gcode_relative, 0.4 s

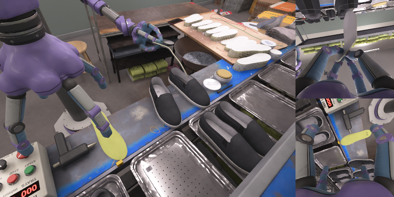R 692 -199 285, 0 0 -100, -13 99 0, 195, tips 0 -110 179, 109 0 179, 0 109 179, -109 0 179. L 577 350 206, 99 -16 2, 13 78 -61, 0, tips 0 6 178, 18 1 178, 1 -8 178, -11 -1 179. Camera 966 -258 564, -40 54 -74, 79 61 1

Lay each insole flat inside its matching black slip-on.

T1 G91 G1 X0.0 Y-0.1 Z0.0
T2 G91 G1 X20.6 Y-3.8 Z-41.6 A0.9 B-1.3 C-0.4 S0.2
